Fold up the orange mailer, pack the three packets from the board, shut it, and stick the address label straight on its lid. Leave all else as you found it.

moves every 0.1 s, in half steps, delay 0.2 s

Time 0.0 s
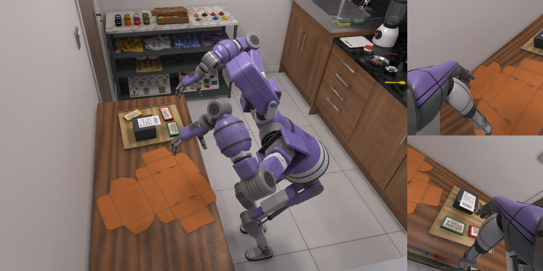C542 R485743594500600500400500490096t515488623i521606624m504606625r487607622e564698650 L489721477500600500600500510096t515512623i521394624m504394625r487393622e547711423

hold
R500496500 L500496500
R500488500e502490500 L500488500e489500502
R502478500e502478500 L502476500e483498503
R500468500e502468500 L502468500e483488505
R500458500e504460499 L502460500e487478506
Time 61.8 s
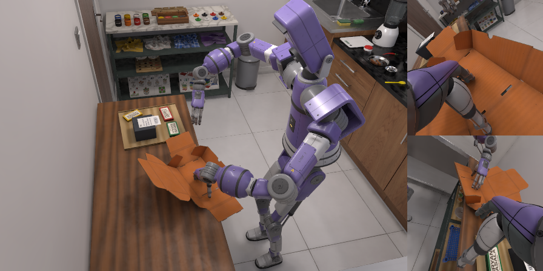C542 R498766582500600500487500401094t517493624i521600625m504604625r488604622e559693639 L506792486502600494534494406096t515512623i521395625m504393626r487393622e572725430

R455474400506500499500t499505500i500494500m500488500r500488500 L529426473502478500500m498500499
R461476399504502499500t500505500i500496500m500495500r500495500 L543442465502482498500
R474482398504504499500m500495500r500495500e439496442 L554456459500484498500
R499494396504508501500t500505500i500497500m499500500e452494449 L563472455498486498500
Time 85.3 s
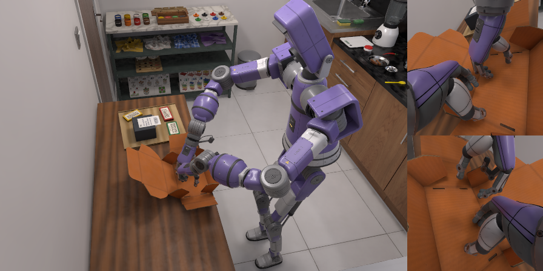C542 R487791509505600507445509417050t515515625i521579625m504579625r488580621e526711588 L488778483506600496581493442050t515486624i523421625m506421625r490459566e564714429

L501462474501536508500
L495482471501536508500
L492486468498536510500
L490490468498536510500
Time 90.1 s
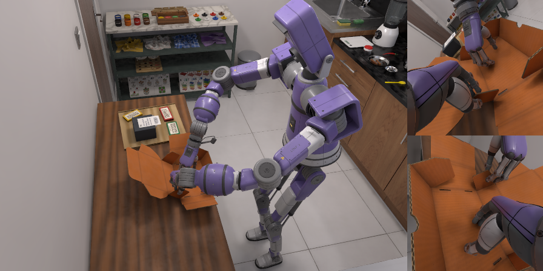C542 R488793508503600505448506415049t515515625i521578626m504580625r488580621e527713588 L476779469483599496527500404010t515466624i524440625m506442625r490460566e557714437

Lt500496500i500505500m500505500
Lt500501500i500505500m500500499
Ri501509500 Lt501493498i499502499m500504498r500500499
Rm500503501 Lt502480491i497507496m499510494r500500497
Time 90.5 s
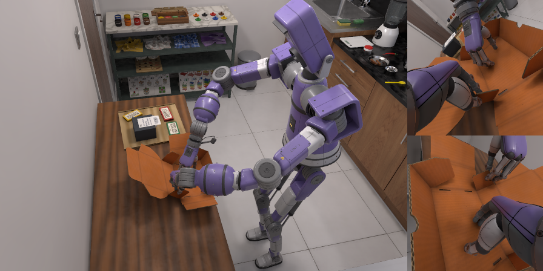C542 R488793508503600505448506415051t515515625i521582626m504580625r488580621e527713588 L476779469483599496527500404002t515463625i524446625m506446626r490460566e557714437

Ri501508500 Lt504468485i496512494m499515492
Ri501507500 Lt505468483i497514493m499517490r500500497
Lt505469484r500500497
Ri501506500m499502501 Li497514493r500500497
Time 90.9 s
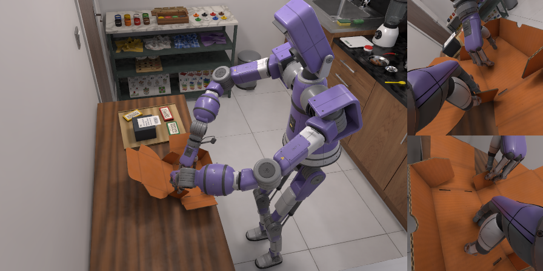C542 R488793508503600505448505415051t515515625i521582625m504580625r488580621e527713588 L476779469483599496527500404000t514460623i522448624m505446625r490460564e557714437

Lr500500497
Ri501505500 Li495513494m500517490r500500497
L506502501
Ri501504501 L517504505500500500500i496513493r500499497
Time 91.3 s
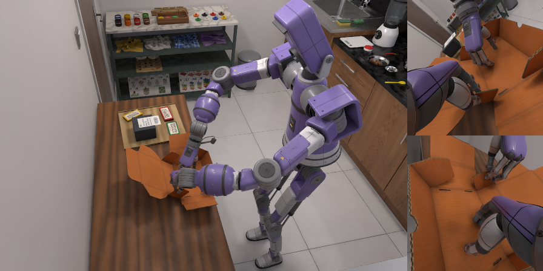C542 R488793508503600505448506415051t515515625i521582625m504579625r488580621e526713588 L476779470483599496527500404000t514460623i524449624m505447625r490460560e557714437

L529508509
Ri501504501 L532512514
L528516515502494498500i497514493r500499499
Ri501503501m500503501 L521520516505484497500
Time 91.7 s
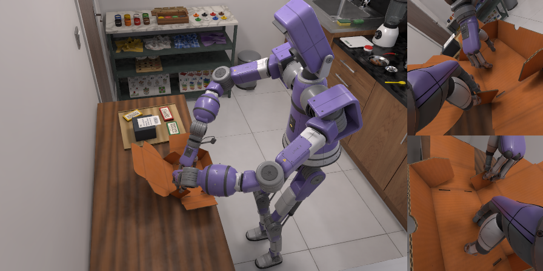C542 R488793507503600505448506415050t515515625i521581625m504579625r488580621e526713588 L479779471483598496527501404000t514460623i523448624m506447624r490459557e560715434

L518522515505476493500m499515492r499498499
Ri501502500 L513524517505470493500i493511494m499514493
L509526518505466493500
L505530515506464491500e507504495
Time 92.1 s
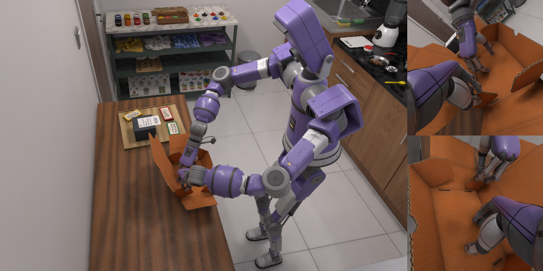C542 R488793507503600505448505415051t515515625i521581626m504580626r488580621e527713588 L484780474484599496536503407000t514461624i528450624m506448624r490457556e565717430

Ri500501500 L502530511506464491500t507470484i496515492m501515492
L501530508506464491500
Ri500499501m500502501 L499528504505470493500
Lt505471485i499518492
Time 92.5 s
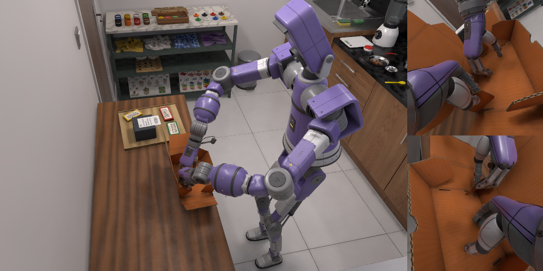C542 R488793508503600505448505415051t515515625i521582625m504580625r488580621e527713588 L485783478488599497558504419000t513459623i522446625m504448624r489456555e567717428

L501520496
Ri500498500
hold
R502518509t500496499i501502500m500506500r500504500
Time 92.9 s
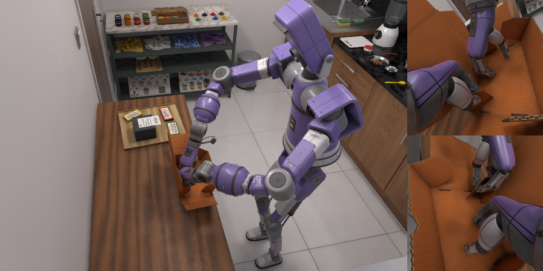C542 R488793507503600505448505415051t515515625i521581626m504580625r488580621e527713588 L485784479490599498568505427000t514459623i521447625m506448624r489457555e567717428

R500504520t500490499i501508500m500513500r500510500
R498484534t500485500i501515500m500521500r500514500 L501520494
R493454539t500486500i500517499m500522499r500514500 Li498515493
R492426533500500500500i499509499m500510499
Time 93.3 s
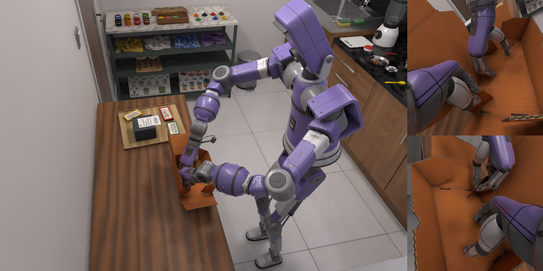C542 R488792510504600506448507415064t515509624i522587625m504588625r488586622e527712589 L485784479490599498568506427000t515459623i522447625m506448624r489457555e567718428

R495410530498500502500i499501500m500499500r500504500e499446549
R496406532496500501500m500494501
R503414549494502501500
R508428569493502503500i500499500m500497500
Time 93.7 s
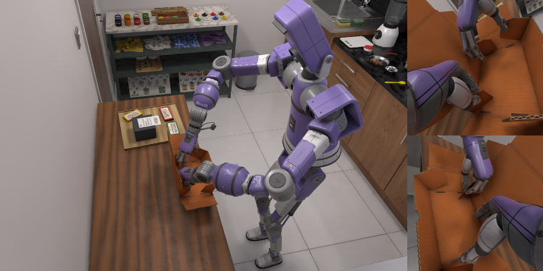C542 R487776517502600505448506415087t515497624i521598625m504601625r488597622e527704598 L485784479490599498568505427000t515459623i522446625m506448624r489457555e567718428

R508450587493502503500
R502468598493504503500
R495490603496504501500
R491506606496502501500e554484563
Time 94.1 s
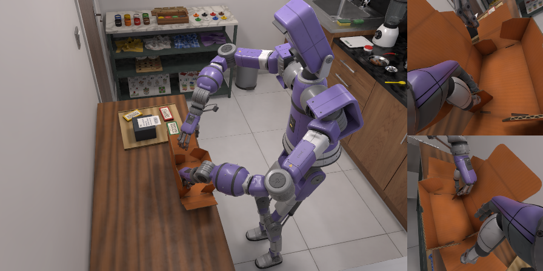C542 R489762532500600500446500416085t515497624i521597625m504597625r488598622e533696615 L485784479490599498568505427000t515459623i522446625m506448624r489457555e567717428

R487512605
R486512607498504502500
R489518606498504502500
R488528601498502502500
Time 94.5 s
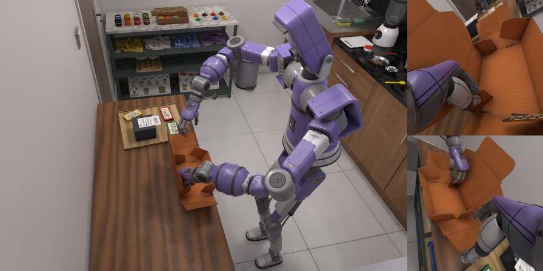C542 R487762555498600497445497417085t515497624i521597625m504597625r488598622e544693629 L485784479490599498568505427000t515459623i522446625m506448624r489457555e567717428

R487558581498500502500
R488576553498500502500
R493558527
hold
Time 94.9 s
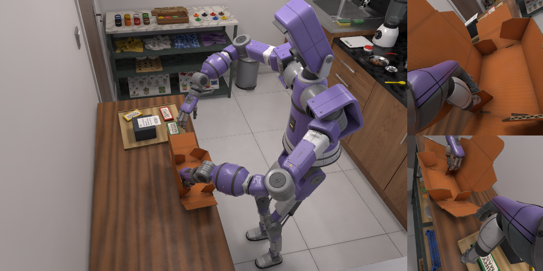C542 R485771574496600495444494418085t515497624i521597625m504597625r488598622e553694636 L485784479490599498568505427000t515459623i522446625m506448624r489457555e567717428

R496502497500500500500
R498502498
hold
R498508498
R499534496
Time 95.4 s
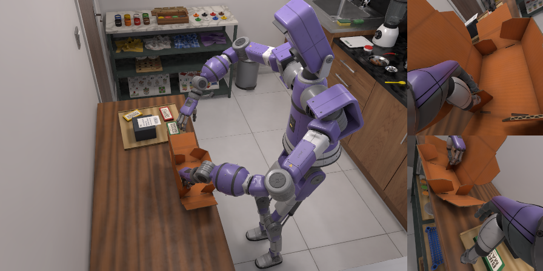C542 R484775576496600494444493418085t515497624i521597625m504597625r488598622e553697635 L485784479490599498568505427000t515459623i522446625m506448624r489457555e567717428

R500554488e484518485
R506544469500502500500
R509516449498506502500
R515490440498508502500
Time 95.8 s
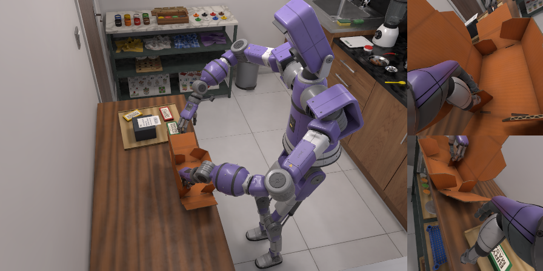C542 R485781575496600494444493418085t515497624i521597625m504597625r488598622e552699634 L485784479490599498568505427000t515459623i522446625m506448624r489457555e567717428

R517474438498508502500
R517460442500512502500
R518454444500516500500
R520454445498520502500
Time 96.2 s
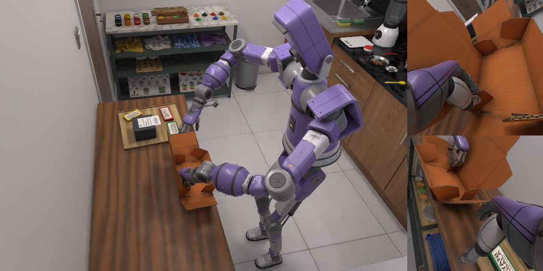C542 R488781564495600493440491421085t515497624i521597625m504597625r488598622e549698632 L485784479490599498568505427000t515459623i522446625m506448624r489457555e567718428

R527462440495522505500
R534476437490526510500
R538488436487528514500
R540498438485528518500
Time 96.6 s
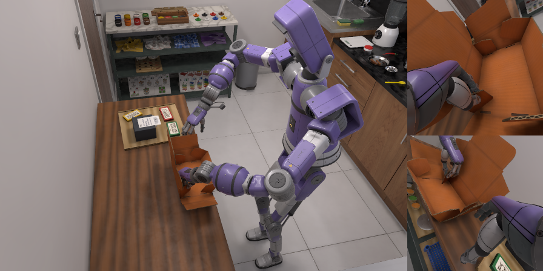C542 R494771550491599492429488431085t515497624i521597625m504597625r488598622e550699632 L485784479490599498568505427000t515459623i522446625m506448624r489457555e567718428

R535504443486524520500
R533512451486520522500
R530518459486516522500e514558478
R525522462488512520500
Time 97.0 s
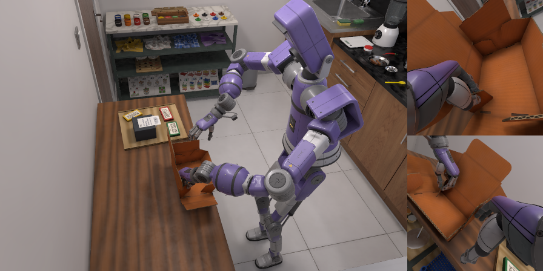C542 R502770538476596485420472448085t515497624i521597625m504597625r488598622e552711629 L485784479490599498568506427000t515459623i522446625m506448624r489457555e567718428

R517524464491510517500
R510528467494508513500
R501526472497506508500i503501500
R490522476499504504500
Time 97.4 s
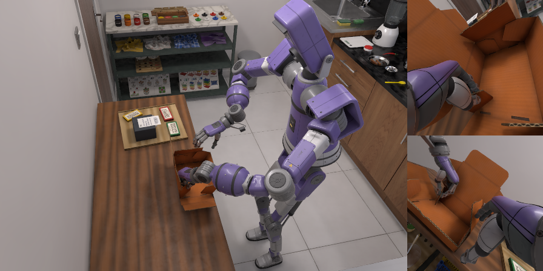C542 R506774531461590480420456459084t515497624i519596625m504597625r488598622e555723624 L485784479490599498568505427000t515459623i522447625m506448624r489457555e567717428

R479516480500504500500i503501501
R470512484502502498500
R468508488503502496500
R467506490
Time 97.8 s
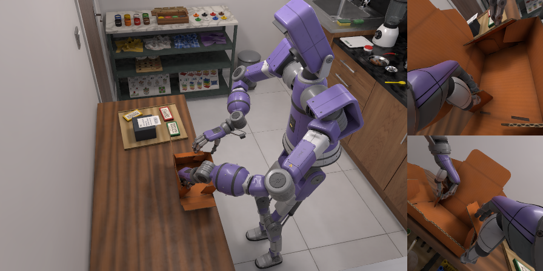C542 R505776527458588480420453463085t515497624i521598625m504597625r488598622e555729619 L485784479490599498568505427000t515459623i522447625m506448624r489457555e567717428

R467504490503502496500i501499500
R468504488i501499500
R470504488503502494500i501499499
R472506495506500489500e474486485
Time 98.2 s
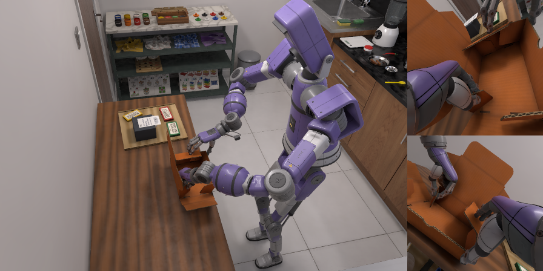C542 R498777524459589481418455464086t515496624i522597626m504597625r488598622e552730616 L485784479490599498569505427000t515459623i522446625m506448624r489457555e567718428

R480510498507500485500e474480489
R487514504506500487500t500502501i500499500e483486495
R493518507506500489500
R494524511i499497501
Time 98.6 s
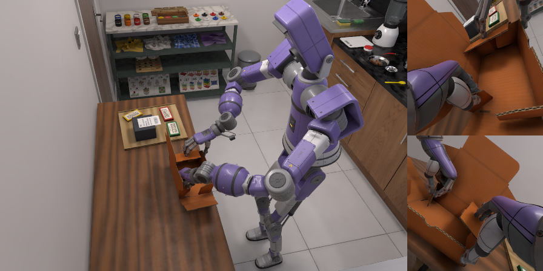C542 R494778523465592484415462463087t515496624i522598625m504597625r488598622e548728613 L485784479490599498569505427000t515459623i522446625m506448624r489457555e567717428

R494528513t500502500
Rt500502500i498495501
Ri498494501
Ri498493502m499496502
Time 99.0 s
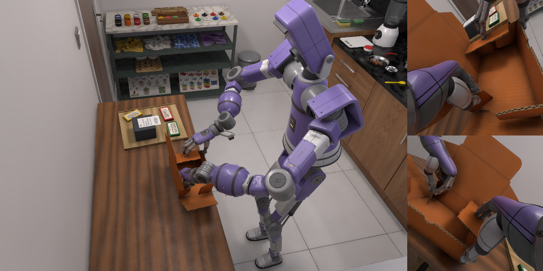C542 R493779524466593485415463462088t515497625i523600624m505599624r488598622e547727613 L485784479490599498569505427000t515459623i522447625m506448624r489456555e567717428

Ri498492502
Ri498491502m499495502 L496502499500500500500
Ri497491502m499494502
hold
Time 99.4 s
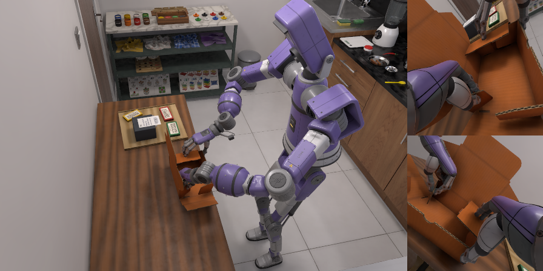C542 R493779524466593485415462462088t515497625i522600625m504600625r488598622e548727613 L485784479490599498569506427000t515459623i522447625m506448624r489456555e567718428

R497522508i498491501m500494501
Ri498491501m500494501
Rm500493501 L498502500500500500500
hold
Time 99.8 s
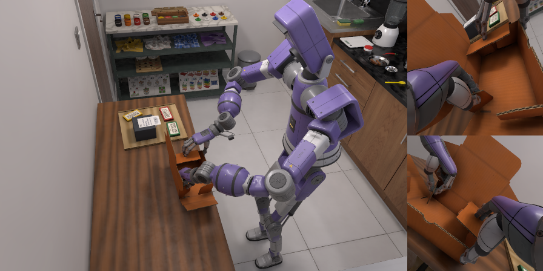C542 R493779524465593484415462462087t515496624i521598625m504599625r488598622e548727613 L485784479489599498568506427000t515459623i522447625m506447624r489456555e567717427

Ri499491501
Rm499493502 L498504502
Lt503478490i499511495m499512494
Rt499504500 Lt501493498i500503499m500504499
Rm499493501 Lt500501500i500499500m501499500
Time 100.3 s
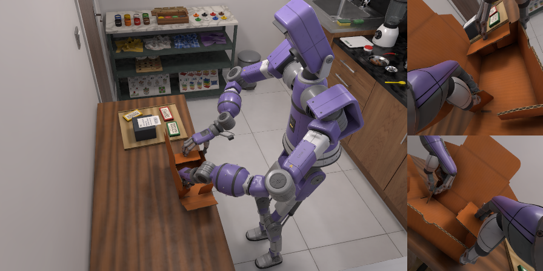C542 R493779524465593485415462462087t516496624i520597625m504598625r488598622e548727613 L485784479489599498568506427000t515459623i522447625m506447625r489456555e567717427

Lt500501500i499499500m501499500
Rm499492501 Lt500501500i499498500m500498500
Rt498504501i500493501 Lt500502500i499497500m500498500
Lt501506500i500493500m500492500r500501502
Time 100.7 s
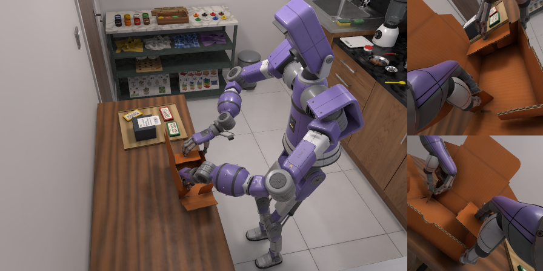C542 R493779524465592485416462462086t516496624i520596625m504598625r488598622e548727613 L485784479489599498568506427001t514461623i522445625m506446625r489456555e567717427

Rt498505501 Lt501514500i501488500m500487500r500501505
Lt501515500i502487500m500485500
Rm499491501 Lr501501505
Ri501493501 Lt500505500i501495500r501501505
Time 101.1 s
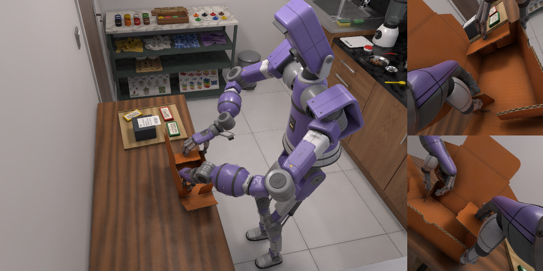C542 R493779524465592485415462463086t515496624i520596625m504598625r488598622e548727613 L485784479489599498568506427020t515471624i522436625m506435625r489457559e567717428

Rt498506501 Lt500502501
Rm498491501 Lr500501504
Lr500501502
Ri500494501 L502504502
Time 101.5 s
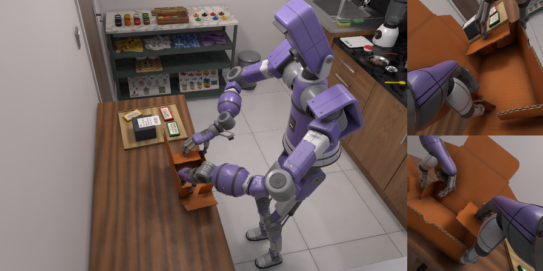C542 R493779524465592485415462463086t515496624i521596625m504598625r488598622e548727613 L485784479489599498568506427036t515479624i523429625m506428625r490459564e567717428

Rt498506501 L511516508498498498500
Rm498490501 L522526512499496496500
Rt498507501i501494501 L522528514500496498500
L516524513500496498500
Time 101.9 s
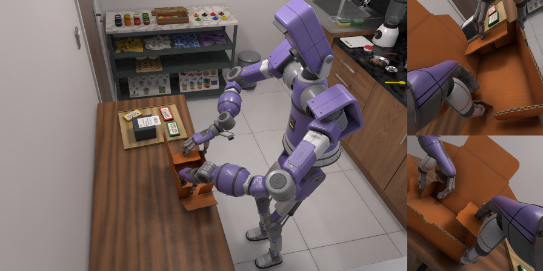C542 R493779524465593485415462463086t515496624i521596625m504598625r488598622e548727613 L486786480490599497569505428036t515479625i523428625m506428625r490459566e568718427

L508524510
R499524508504500491500 L503528507501500496500
R497528508504494491500t499507501m498489501 L499530504501500496500
R495534505503490492500 L500528502501500496500t500499500
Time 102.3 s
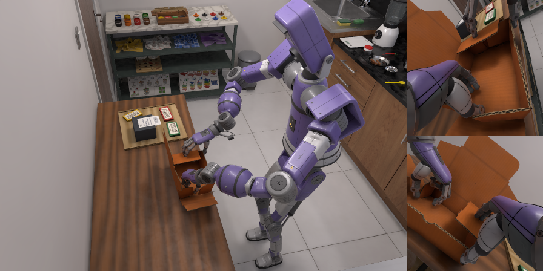C542 R493779524465593485415462462086t515496624i521596625m504598625r488598622e548727613 L490791482491600497571504429036t515479625i523428625m506428625r490460566e569720428

R495540503 L500518502
R498542500506496491500 L500518500
Rm500489502 Lt502498500
R498540502t498508501i502495502
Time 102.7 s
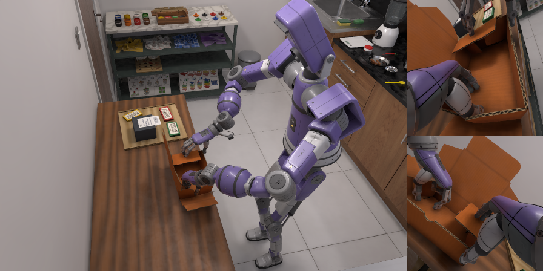C542 R492779524465592482418461459086t515496624i521596625m503598624r488598622e548727614 L490793483493600497571503429037t513480624i523428625m506428625r490460566e569722430

Rm501489503 Lt503497500
Ri502495501 Lt504497500
Rm501488503
hold
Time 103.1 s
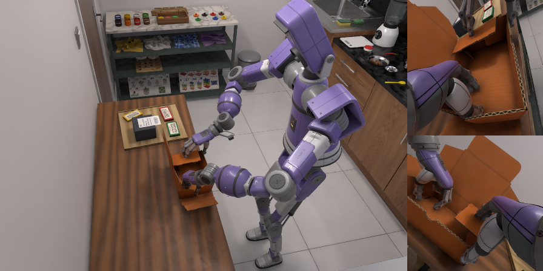C542 R493780524464592482418460458086t515497624i521597626m503598624r488598622e548727614 L490793483493600497571503429037t513479624i523428625m506428625r490460566e568722430

R495532503t499508501m501488503 Lt505497500
R495524503506500487500
R495514503506502487500 Lt505496500
R495506503m501487503
R493500505i500496500
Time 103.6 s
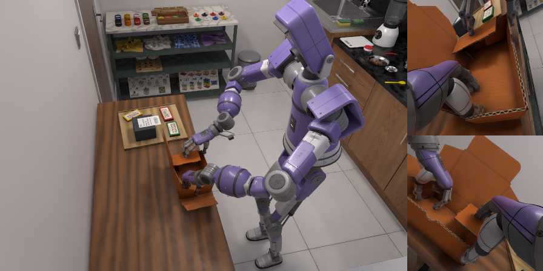C542 R493780524465592482418460458085t515497624i522596626m503598625r488598622e548727614 L490793482494600497571502429037t514479624i523428625m506428625r490460566e568722430

R487498506i500498500 Lt504495500
R486496508i499504499m501491500
R484498509t499502500i499505499m501494499
R484498507m500497499
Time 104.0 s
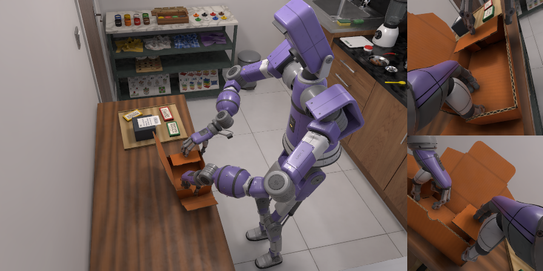C542 R492778524467593484417463459076t514501625i522592626m504593628r488598622e547726614 L490793482494600497571502429037t516480624i523428625m506428625r490460566e568722430

Rt499501500m500499499 Lt503494500
Rt499501500m500501499
Rt499501500m500502499 Lt502494500
Rt499500499m500503499
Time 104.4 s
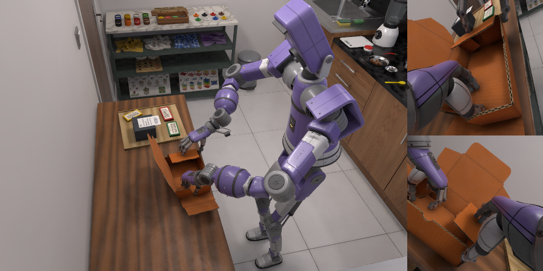C542 R489777526469594485416465458078t515500625i521596625m505589627r488598622e546724614 L489793482494600497571502429036t516479624i523428625m506428625r490460566e568722430

Rt499500500m500504500
Rt499499500m499505500
Rm499505500 Lt501494500
Rt500499500
